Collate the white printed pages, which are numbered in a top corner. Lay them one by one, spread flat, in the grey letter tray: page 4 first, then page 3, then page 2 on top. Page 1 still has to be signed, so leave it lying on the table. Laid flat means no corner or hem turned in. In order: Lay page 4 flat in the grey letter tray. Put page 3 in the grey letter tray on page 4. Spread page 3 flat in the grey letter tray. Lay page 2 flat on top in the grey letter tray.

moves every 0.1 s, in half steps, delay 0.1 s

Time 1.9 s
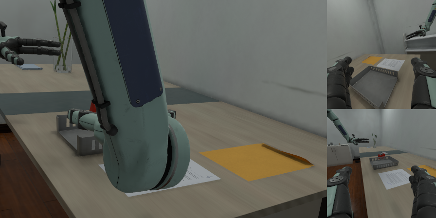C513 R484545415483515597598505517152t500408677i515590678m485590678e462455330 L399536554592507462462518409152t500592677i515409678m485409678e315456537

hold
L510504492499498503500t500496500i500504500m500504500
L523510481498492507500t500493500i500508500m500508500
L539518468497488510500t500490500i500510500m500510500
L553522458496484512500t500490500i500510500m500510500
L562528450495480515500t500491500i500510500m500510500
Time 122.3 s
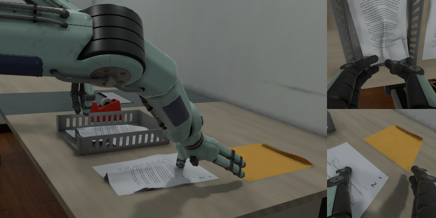C513 R542599496541564565590482460152t500408677i515590678m485590678e480509382 L438580553506599490552489415015t500519676i515482678m485482678e356474541

L498554505500500500500
L500548500
L500540500
L499530498
L501526497
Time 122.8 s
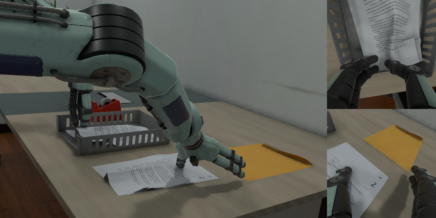C513 R542599496541564565590483460152t500408677i515590678m485590678e480509382 L437593555506599490552489415015t500519677i515482678m485482678e358481543

L502522499
L501522497
L501522497
Rt500500499 L501518497
Rt500500499 L500510500
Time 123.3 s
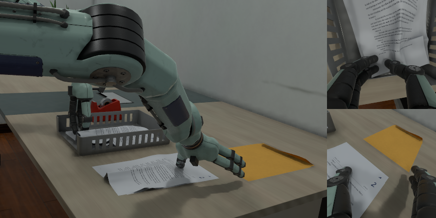C513 R542599496541564565590483460152t500408677i515590678m485590678e480509382 L437599554506599490552489415015t500519677i515482678m485482678e359485543

Rt500501500 L500504500
Rt500500501
hold
hold
L500502500
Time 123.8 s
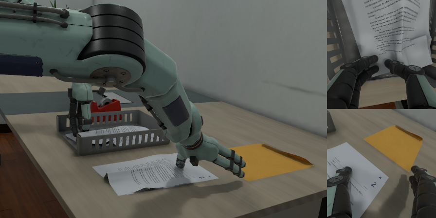C513 R542599496541564565590483460152t500408677i515590678m485590678e480509382 L437600554506599490552489415015t500519677i515482678m485482678e359485543

hold
L500504500
hold
L500504500
L500504500
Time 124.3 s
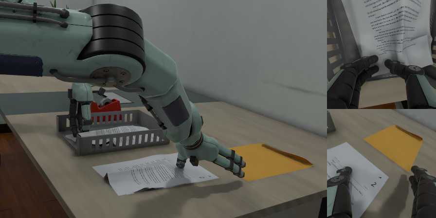C513 R542599496541564565590483460152t500408677i515590678m485590678e480509382 L437600554506599490552489415015t500519677i515482678m485482678e359485543

Rt500500499
hold
L501504497i500499501
Lm500499501
Li500498501
L500506500
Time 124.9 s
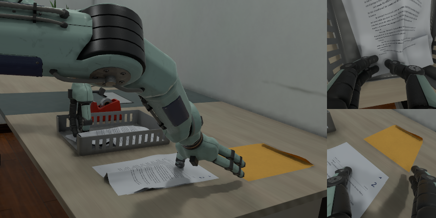C513 R542599496541564565590482460152t500408676i515590678m485590678e480509382 L437601554506599491552489415014t500519677i515483678m485483678e359485543

hold
Rt500500501 Lm500498501
L500500500
hold
Li500498501
Rt500501500 Li500499500
Lt500501500i500498500m500497500
L500504500t500503500i500496500m500495500
L500504500503500501500t500501500i500497500m500497500
L498504501t500504500i500494501m500493501
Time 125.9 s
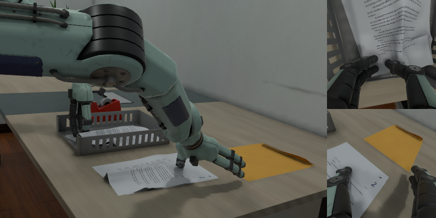C513 R542599496541564565590483460152t500408677i515590678m485590678e480509382 L437600554506599490552489415017t500520677i515481678m485481678e359485543

L498504501503500501500t500502500m500494501
L498504501503500501500t500505500i500491501m500491501
Lt500502500i500493501m500493501
L500504500501500502500t500505500i500490501m500490501
L499504503501500504500i500492501m500492501
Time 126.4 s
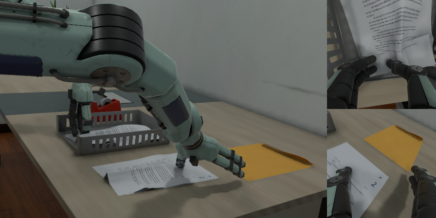C513 R542599496541564565590483460152t500408677i515590678m485590678e480509382 L437601554505600493552491415025t500524676i515477678m485476677e360484543

Lt500508501i500489501m500490501
L498504501503500501500t500507501
L498504501t500511501i500489501m500490501
Lt500512500i500487501m500488501
L497504503t500511500
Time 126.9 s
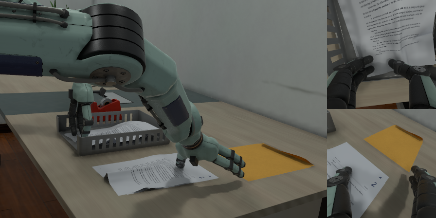C513 R542599496541564565590483460152t500408677i515590678m485590678e480509382 L437600554504600495553494415041t500531677i515468678m485468678e361484542

hold
Rt500499500 Lt500497499i500501500m500501500
Rt500499500 L498506501t500484497i500511498m500511498
Lt500474493i500520496m500520496
Lt500474492i500521495m500521495
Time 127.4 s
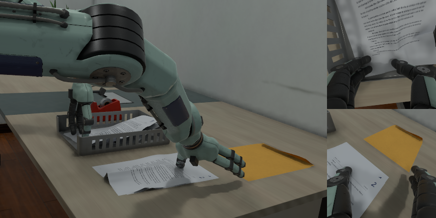C513 R542599496541564565590483460152t500408677i515590678m485590678e480509382 L437601555503600495553494415047t500534675i515465677m485465677e361484542

Rt500500499 Lt500484495i500515497
Lt500515507i500492504m500492504
Lt500523508i500484505m500484505
Lt500521506i500484504m500484504
Rt500500501 Lt500511502i500489502m500489502
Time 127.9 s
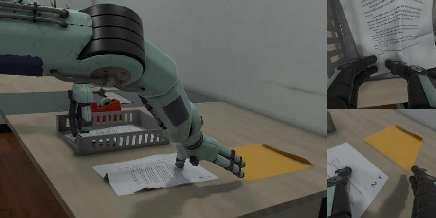C513 R542599496541564565590483460152t500408676i515590678m485590678e480509382 L437601555504600495553494415031t500528676i515474677m485474677e361484542

Lt500507501i500491501m500491501
Rt500501501 Lt500505500i500492501m500492501
Lt500505500i500492501m500493501
Li500493501
Lt500502500
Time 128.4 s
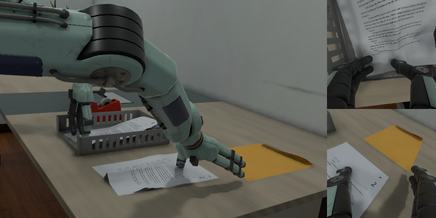C513 R542599496541564565590483460152t500408677i515590678m485590678e480509382 L437600555503600495552494415048t500537677i515467678m485466677e361484542

Lt500501500
hold
Lt500500501
Lt500499500
Lm500498502
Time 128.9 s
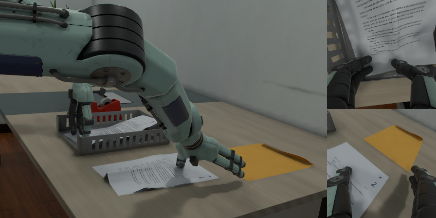C513 R542599496541564565590483460152t500408677i515590678m485590678e480509382 L437600555503600495552494415049t500537677i515465678m485465678e361484542

Lt500499500i500497501
Rt500500499
Lt500499500i500498501m500499501
hold
Li500499501
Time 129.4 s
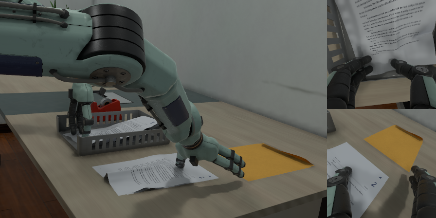C513 R542599496541564565590483460152t500408676i515590678m485590678e480509382 L437600555503600495553494415049t500536677i515464678m485465678e361484542

Lt500499500i500499501m500499501
Rt500500501 Li500499501
Li500499501
hold
Li500499500m500499500
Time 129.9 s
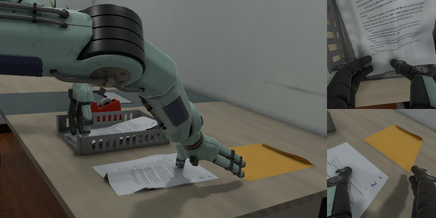C513 R542599496541564565590482460152t500408677i515590678m485590678e480509382 L437600555503600495553494415047t500535677i515465679m485466679e361484542

Li500500501
Li500501500
L499506498498502501500
L499506498498506501500m500499500
L497506499498508501500
L497506497499508498500
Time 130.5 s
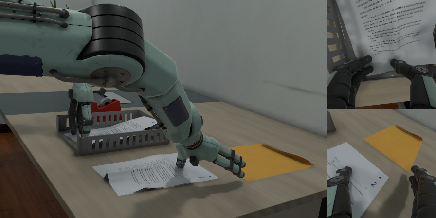C513 R542599496541564565590483460152t500408677i515590678m485590678e480509382 L437600555503600495551494414047t500535677i515466678m485466678e361484542

L497506497499508498500
L497506497498508501500m500499500
L497506499498506501500i500501500
L499506498498504501500
Rt500500499
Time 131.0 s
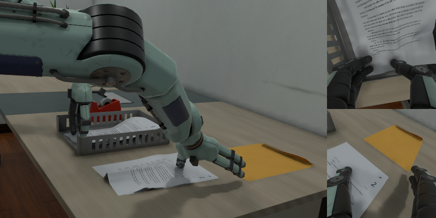C513 R542599496541564565590483460152t500408677i515590678m485590678e480509382 L436600554503600495545494411046t500535677i515466678m485466678e361484543

L500502500
L500496500
L500484500i500501500
L500472500m500501500
Rt500500501 L500462500
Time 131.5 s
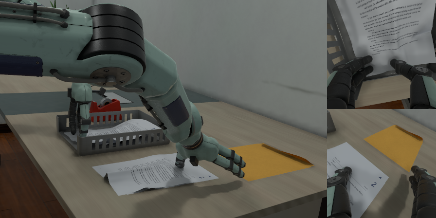C513 R542599496541564565590483460152t500408676i515590678m485590678e480509382 L436598554503600494544494411046t500535677i515467678m485466678e360482542

Rt500501501 L500454500
L500452500
Rt500502501 L500458500
L500472500
hold
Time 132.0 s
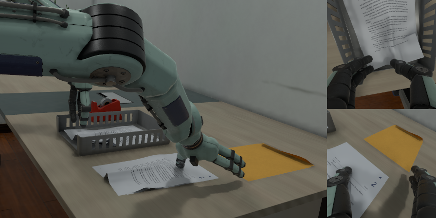C513 R542599496541564565590483460152t500408677i515590678m485590678e480509382 L436588554503600495544494411046t500535677i515467678m485467678e358476541

hold
hold
hold
L505480492t500502500i500498500m500498500
L512458482t500505500i500495500m500495500
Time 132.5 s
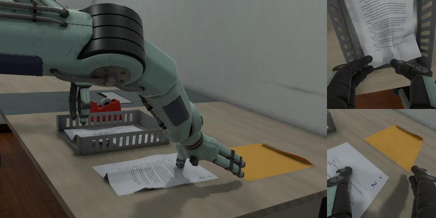C513 R542599496541564565590483460152t500408677i515590678m485590678e480509382 L436586554502600494544494411046t500535677i515467678m485467678e358475541

L522446464500498500500t500508500i500492500m500491500
L528452444501494502500t500510500i500490500m500490500
L534472422503490503500t500508500i500492500m500492500
L542492404504488505500
L544502397502486506500
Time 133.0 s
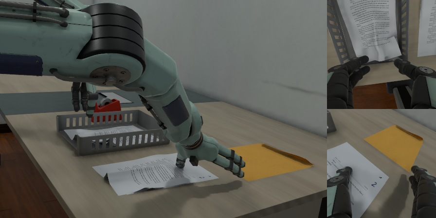C513 R542599496541564565590483460152t500409677i515590678m485590678e480509382 L443575539502600496549496413068t500546677i515456678m485456678e362467535

L544504397502484506500
Rt500501500 L544504397503486503500
R504500500 L544504397503486503500
R504488500 L544506397501488504500
R507476502 L542510402501492504500
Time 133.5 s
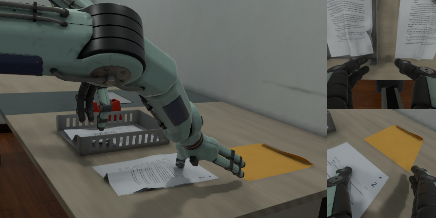C513 R542599496541564565590483460152t500408677i515590678m485590678e480509383 L455576512498600499561500421070t500547677i515455678m485455678e378463523

R511478506t500499500 L530512426501496502500
R514490509 L519510454
R516496513 L512508470
R518494512 L513508472
R520490512e489496528 L513508467
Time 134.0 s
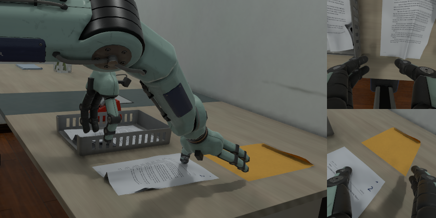C513 R546596498541564564590482460152t500408677i515590678m485590678e478504388 L461579496497600499563501422070t500547677i515455678m485455678e388465514

R520492512e501526502 L513508467
R525498514 L519512456
R532498517 L527516436
R532500517 L530522428
R522510513 L527532436
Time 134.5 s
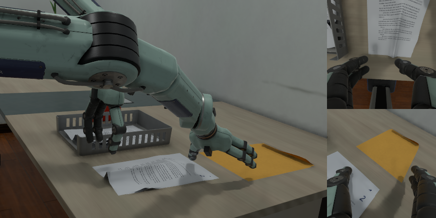C513 R553594502541565564590482460152t500408677i515590678m485590678e477515391 L468583481497600499563501422070t500547677i515455678m485455678e397468506

R514514508 L521542453
R506516504 L511550472
R503516501 L506552487
R499518503 L502550495
R501514502 L499544498
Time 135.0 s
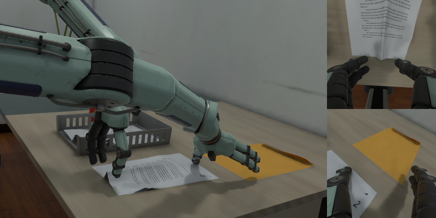C513 R555598503541565564590482460152t500408677i515590678m485590678e476521393 L471595474496600499563501422070t500547677i515455678m485455678e404476502

L498532501
L500520500
R500504500 L500516500
L500514500
hold
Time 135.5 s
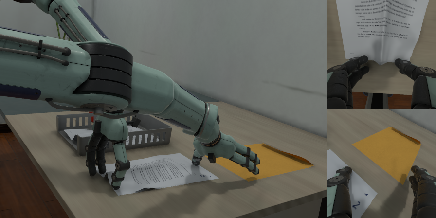C513 R555599504541564565590482460152t500408677i515590678m485590678e475523393 L471602474497600499563501422070t500547676i515455678m485455678e406481502

R500504500t500501500
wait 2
L497504499
L492504497
L487504494
L484504491
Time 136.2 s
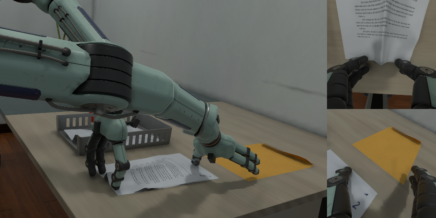C513 R555599504541564565590483460152t500408676i515590678m485590678e476523393 L470602474497600499563501422070t500547676i515455678m485455678e405480502

L482504488
L482504488
L486504492
Rt500501501
Li500499500
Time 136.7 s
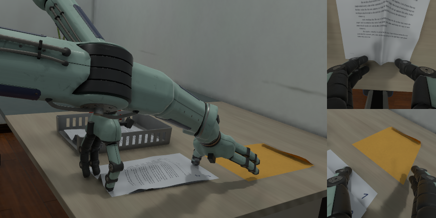C513 R555599504541564565590483460152t500408676i515590678m485590678e476523393 L467602471497600499563501422070t500547676i515455678m485455678e405478502

hold
hold
L492504497
L486504492
L478504487
L473504485
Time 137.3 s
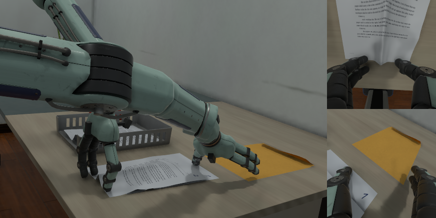C513 R555599504541564565590483460152t500408677i515590678m485590678e476523393 L464602470497600499563501422070t500547676i515454678m485455678e404477502

L467504481
L464504480i500499501
L462504478
L462504478
L462504478t500500501
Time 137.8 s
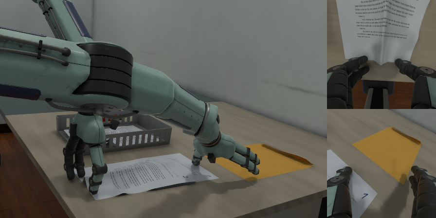C513 R555599504541564565590483460152t500408677i515590678m485590678e476523393 L456602465497600499563501422071t500547676i515454678m485455678e403472500

Rt500500499 L467504481
L473504485
L479504489i500501500
L484504491501500502500t500499500
Rt500501501 L489502494
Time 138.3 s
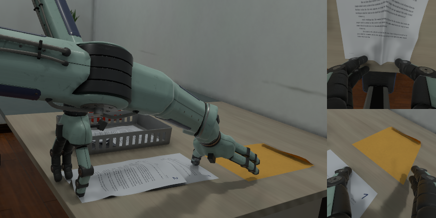C513 R555599504541564565590483460152t500408676i515590678m485590678e476523393 L450602461498600499563501422071t500548677i515454678m485455678e402468499

L492492497
L501480502t500498500i500502500m500502500
L525476514500506500500t500495500i500505500m500505500
L544482526499510498500t500492499i500509500m500509500
L556492534499512498500t500490500i500511500m500511500
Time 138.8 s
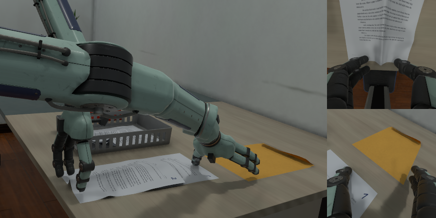C513 R555599504541564565590483460152t500408676i515590678m485590678e476523393 L452598463498600499561501421064t500544677i515457678m485458678e401467499

L561496536499514496500t500494500i500506500m500505500
L555498532499512496500t500495500i500505500m500505500
L542500527501508497500t500494499i500505499m500505499
L525506516501506497500t500484495i500513497m500513497
L516512507t500499500i500501500m500501500
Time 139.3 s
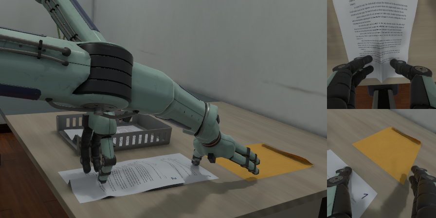C513 R555599504541564565590483460152t500408676i515590678m485590678e476523393 L466598471500600499552499415037t500530675i515470677m485470677e402475503

L506516504
L501518502
L500516500
L500514500
L500510500
